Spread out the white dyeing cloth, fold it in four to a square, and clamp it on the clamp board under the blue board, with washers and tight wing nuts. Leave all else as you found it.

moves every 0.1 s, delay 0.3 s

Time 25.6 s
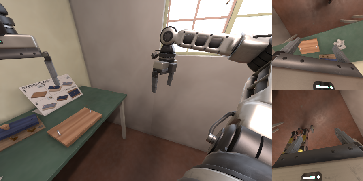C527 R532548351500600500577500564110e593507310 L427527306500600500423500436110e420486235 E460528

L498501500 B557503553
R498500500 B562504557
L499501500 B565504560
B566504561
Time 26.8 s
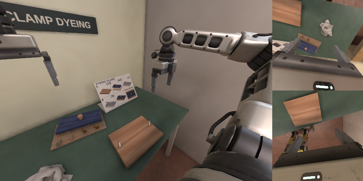C528 R532549351500600500577500564110e593506309 L427528305500600500423500436110e420486234 E460528

R503500499 L503499499
hold
R501500499 L501499500
L499500501
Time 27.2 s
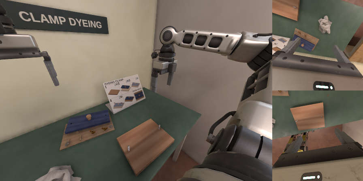C528 R532548351500600500577500564110e591506312 L427528305500600500423500436110e419486235 E460528

hold
hold
E501500
E514509
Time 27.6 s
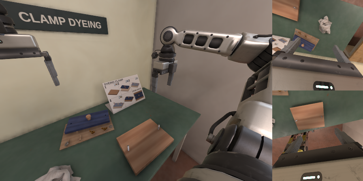C528 R532549351500600500577500564110e591507312 L427528305500600500423500436110e419486235 E460528

E542526
E576546
E604563
E617571
E611568
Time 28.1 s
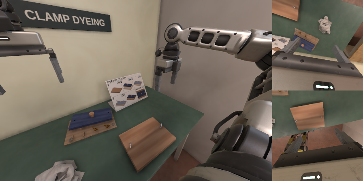C533 R549547346500600500585500552110e602505299 L439526316500600500415500447110e421484247 E468533

E586553
E551532
hold
hold
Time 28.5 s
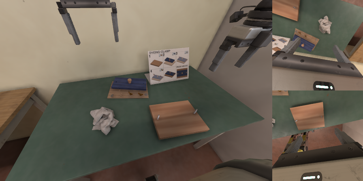C549 R597541314500600500600500508110e623499248 L485520337500600500400500492110e438478284 E495549

hold
hold
hold
hold
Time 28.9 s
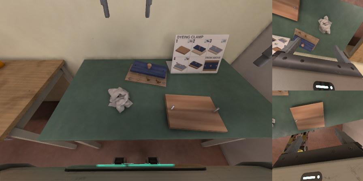C552 R604540306500600500600500500110e624498238 L494519339500600500400500500110e442477290 E500552

R491520492500497500486 L492522496500501500482
R483541484500495500472 L485544491500502500463
R479549482500494500500 L481553489500503500500e467508502
R479548483500493500486e507528493 L481552490500503500482e472509502
R479548482500493500500e502507490 L482552490500503500500e475511503
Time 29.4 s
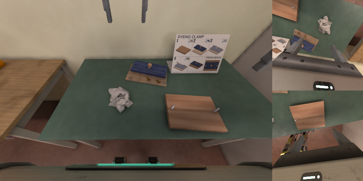C552 R600549303500600500600500504082e627505237 L491528337500600500400500501073e436479290 E500552

R479547481500493500486 L481552489500503500482e478513504
R479547481500494500500 L481552489500503500500e480514504
R479547482499494501487 L482552490499503500500e483516505
R477544486499493501500 L482552490499503500500e485517505
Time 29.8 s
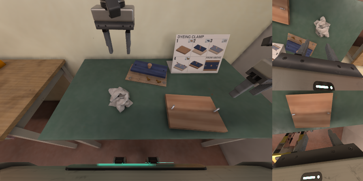C552 R590572294500600500599499515054e629512234 L482554332500600500400500507037e425483292 E500552

R474539492500493500496 L481552490500503500500
R471531499500492500500 L482551490500503500500e483526508
R470524506500492500500 L482550490500503500500e481533509
R466518514500491500500e482577534 L482550490500503500500e480537508
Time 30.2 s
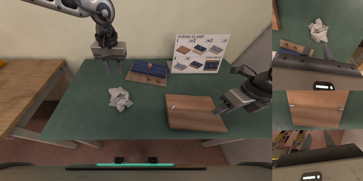C552 R581588289500600500597500524037e630522238 L475574328500600500401500511037e418491294 E500552

R461512521500490500500e473564544 L482551490500503500500e480540506
R457508526500489500500e469544551 L482551491500503500500e482542503
R456506527500489500500e469524552 L484549492500502500500e485540501
R457505527501489500500e471509550 L489541494e492532502
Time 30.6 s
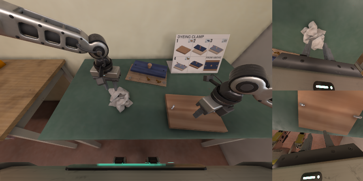C552 R566597295500600500593500537037e623554252 L467596323500600500401500515037e409507297 E500552

R457506527501489500500e471499548 L495533497e496529501
R457506528500490500500e471494545 L499519499e497520499
R457505528500490501500e466497540
R458505527500489501500e462503533
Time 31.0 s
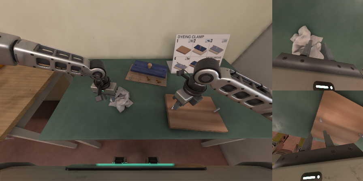C552 R545600308501600500584499553037e610560274 L462616321500600499401500517037e405522298 E500552

R458506527500489501500e460505529 L500500500
R457506528500490500500
R459505527501490500500
R474503517501493500500
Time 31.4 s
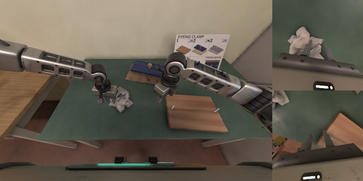C552 R527602320500600499575500566037e593560290 L462616321500600500401500517037e405524298 E500552

R491501506
hold
hold
hold
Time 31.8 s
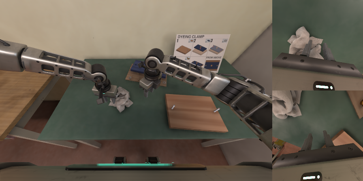C552 R517603326501600500569500572037e582560297 L462616321500600500401500517037e405524298 E500552

L500509500
L500517501501499500500
L500521501
L500519501500499500500
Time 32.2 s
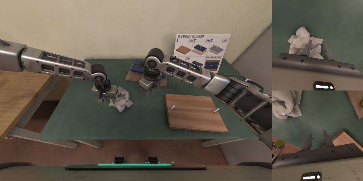C552 R517603326500600500570500572037e582560297 L462617321500600500401500517037e405524298 E500552

L500516500500499500500
L500513500
L500508500
hold
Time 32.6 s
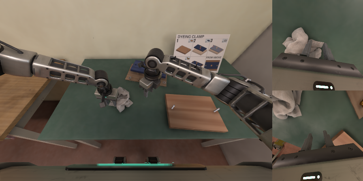C552 R517603326500600500570500572037e582560296 L462626321500600500401500515037e407529299 E500552

hold
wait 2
L500501501
L500503501
L501504500
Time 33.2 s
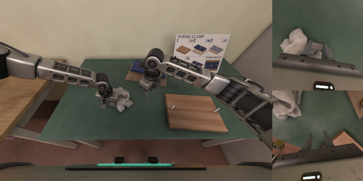C552 R518603326500600500570500572037e582560296 L462628321500600500401500515037e407531299 E500552

L500505500
L500505500
L500500500
hold
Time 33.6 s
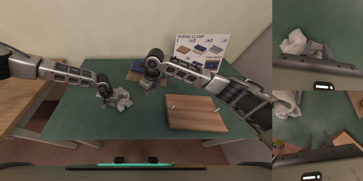C552 R518603326500600500570500572037e582560297 L462629321500600500401500515037e408531300 E500552

hold
hold
hold
hold
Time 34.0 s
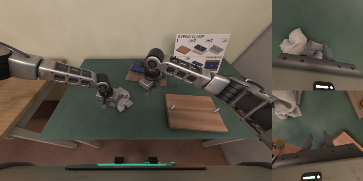C552 R518603326500600500570500572037e582560296 L462629321500600500401500515037e408531300 E500552

L499501499500499500500
L499503499499499500493
hold
L499503499500500500493
hold
L499503499500500500493
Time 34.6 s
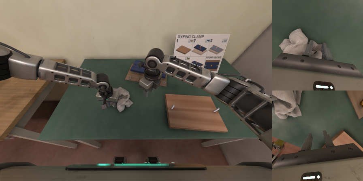C552 R517603326500600500570500572037e582560297 L462629321500600500401500514030e408532300 E500552

hold
L499503499499500501494
hold
L499503499500500500496
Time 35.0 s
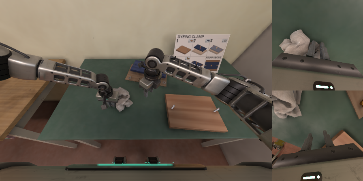C552 R517603326500600500570500572037e582560297 L462629321501600500401501514010e407532299 E500552

L499503499500500500500
L499503499499500500497
hold
hold
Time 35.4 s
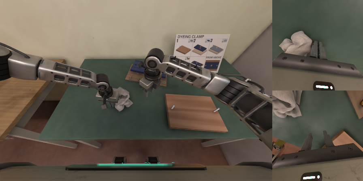C552 R517603326500600500570500572037e582560297 L462629321501600500401501514003e407532300 E500552

hold
R494502500 L492494495
R488504499 L484486490500500500504
R483505498500501500500 L477485486e472495481
R480505497 L473489483e470500477
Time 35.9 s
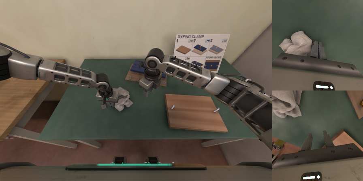C552 R517603326500600500570500572037e581560297 L462629321501600500401501515002e406531299 E500552

R474506498500503500500 L470492482e471499475
R468507498500504500500 L470492482e471498472
R466507498500504500500 L469492482e472504468
R467506497500504500500 L469492482
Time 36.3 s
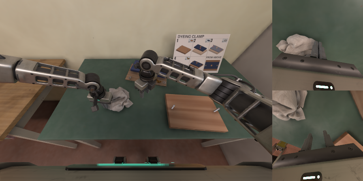C552 R508606325500600500571500570037e574562298 L450623313501600500401501515002e393529289 E500552

R470508497500504500500 L469493481
R473509497500503501500 L472493483e479502465
R479512495500502501500 L483496489e487504476
R485514494 L494499496e496504491
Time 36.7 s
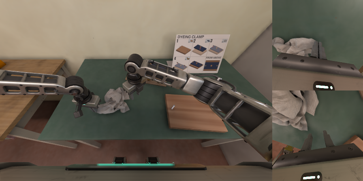C552 R495609324501600500575500566037e560564300 L438620307501600500401501515002e381529274 E500552

R492509497
R498504499
R500500500
hold
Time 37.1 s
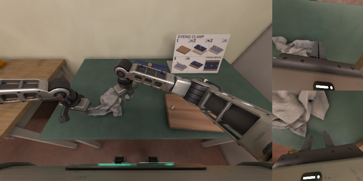C552 R487614323500600499577500564037e554565299 L432618303501600500401501514002e378530268 E500552

hold
R494503493501481500500
R487506485501463500500
R484507481500456500500
R484507481500455500500
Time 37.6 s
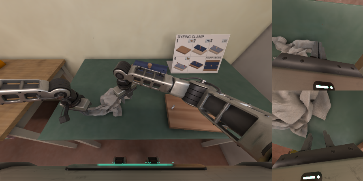C552 R487614322500600500575500567037e554565299 L432618303501600500401501514002e378530268 E500552

R484508482500455500500
R486510484500458500500
R491515490500473500500
R496519495500490500500
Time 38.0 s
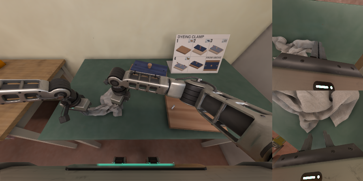C552 R480617314500600500518500598037e550564299 L432618303501600500401501514002e378530268 E500552

R499520498500498500500
R500519499
R500514501
R500509500500500500493
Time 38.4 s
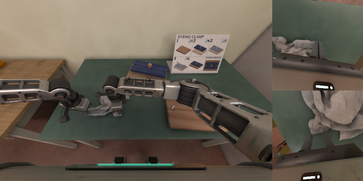C552 R476624310500600500485500599037e547566298 L432618303501600500401501514002e378530268 E500552

hold
R500502500500500500493
hold
R501502500500501500493
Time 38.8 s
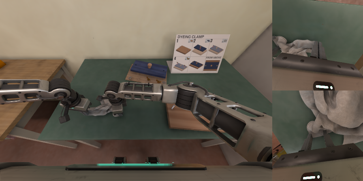C552 R476629311500600500485499599030e547567297 L432618303501600500401501514002e378530268 E500552

hold
R501502500500500500493
hold
R501502500500500500497
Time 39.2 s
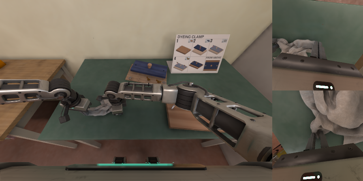C552 R476629311500600501485499599017e547568297 L432618303501600500401501514002e378530268 E500552

hold
R501502500500500500497
hold
hold
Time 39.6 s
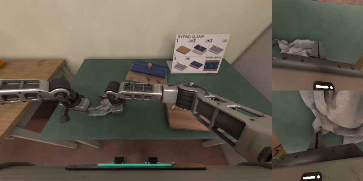C552 R476629310499600501485499599004e547568297 L432618303501600500401501514002e378530268 E500552

hold
R501486500499501499500e500492506 L500484501500500501500
R501470501499501499504 L500469502
R504462505 L501462505
R508461509500501499500 L503462511500499500500
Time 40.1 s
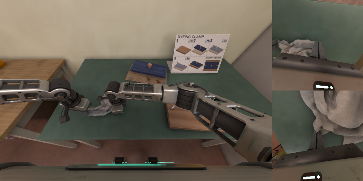C552 R476629310499600500485500599002e547566298 L432618303501600500401501514002e377530267 E500552

R512460515 L506462520500498500500
R515460520500502499500 L508462527500497500500e510483517
R518460523500502500500 L510462529500497500500
R518460523500502500500 L510461530500497500500
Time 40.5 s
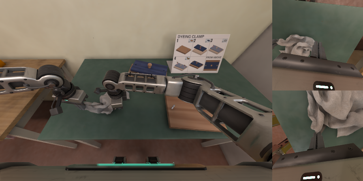C552 R479612313500600500486500599002e550559302 L433601307500600500401500514002e377525267 E500552

R518460523500502500500e513475508 L509462530500497500500
R518460523500502500500e513467509 L509462530
R518460523500503500500e513464508 L510464532500498500500
R519462524e513464506 L510466533500497500500
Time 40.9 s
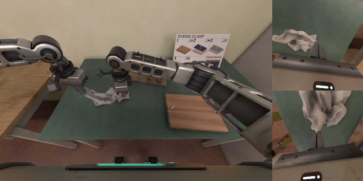C552 R487592324500600500489500599002e556549306 L437582321500600500400500508002e382517275 E500552

R520464526500502500500e511467504 L510468535500497501500
R521465527500502500500e510469502 L511470537500497501500
R523467528500503500500e508470500 L512473539500497500500e517493513
R524470530e506475499 L513475541501497500500e531490523
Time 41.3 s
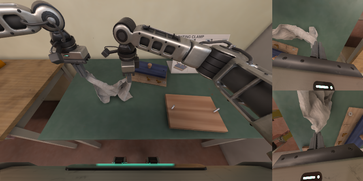C552 R495576334500600500493500600002e561534309 L442567335500600500400500505002e391511284 E500552

R525472532500502499500 L513476542
R526474533500503499500 L512475540500498501500
R526474533 L508474529501498500500
R524473531501502500500 L505474518501498500500
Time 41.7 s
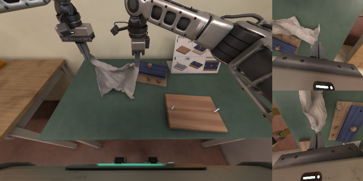C552 R506562347501600500496501600002e564523309 L447556352500600500400500501002e405506295 E500552

R518472523 L502482508
R511473514
R505483506
hold
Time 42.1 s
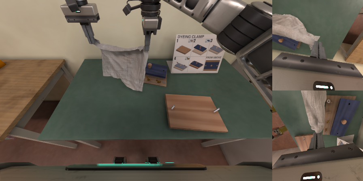C552 R515552359500600499499501600002e561516308 L450546361500600500400500499002e416503299 E500552

R500500500
hold
L499500500
hold
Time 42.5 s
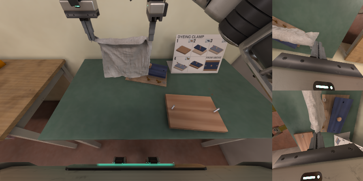C552 R517546362501600500499500600002e559513308 L450546361500600500400500499002e416503299 E500552

hold
hold
hold
hold
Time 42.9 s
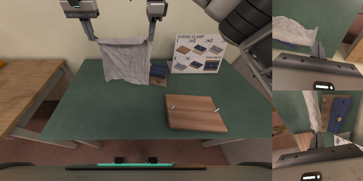C552 R517546362501600500499500600002e559513308 L450546361500600500400500499002e416503299 E500552

hold
hold
hold
hold
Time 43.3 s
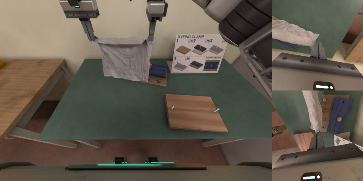C552 R517546362501600500499500600002e559513308 L450546361500600500400500499002e416503299 E500552

hold
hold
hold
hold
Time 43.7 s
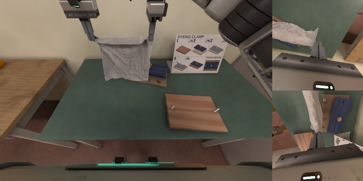C552 R517546362501600500499500600002e559513308 L450546361500600500400500499002e416503299 E500552

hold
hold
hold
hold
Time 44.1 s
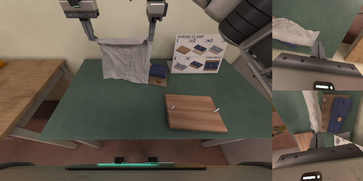C552 R517546362501600500499500600002e559513308 L450546361500600500400500499002e416503299 E500552

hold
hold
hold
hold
